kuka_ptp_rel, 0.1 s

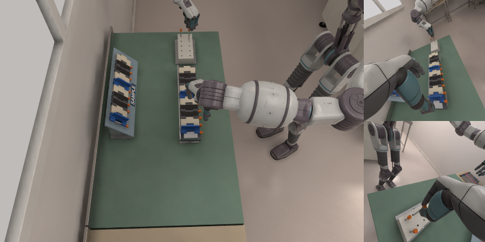R joints 90 70 -92 92 123 -74 -89, 582 -410 149, 0 -2 -100, -22 98 -1, 0, tips 21 44 153, 24 71 155, 9 54 81. L joints 93 34 -75 68 111 -77 -61, 801 126 269, 0 0 -100, 3 100 0, 94, tips 21 0 153, 30 -115 155, 6 -115 155. Torso joints 547. Base. Camera 1166 728 1282, -23 -47 -85, -91 42 1

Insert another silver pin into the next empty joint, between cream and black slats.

R: PTP_REL {A1 1.51, A2 -0.79, A3 -1.23, A4 1.80, A5 -2.35, A6 -0.01, A7 1.98}
R: SET_middle({middle_x 0.0, middle_y 1.1, middle_z -1.2})
L: PTP_REL {A1 -0.31, A2 -0.11, A3 -0.07, A4 -0.33, A5 0.07, A6 0.02, A7 -0.26}
L: GRIP(94.6)
SET_torso({t1 1.3})
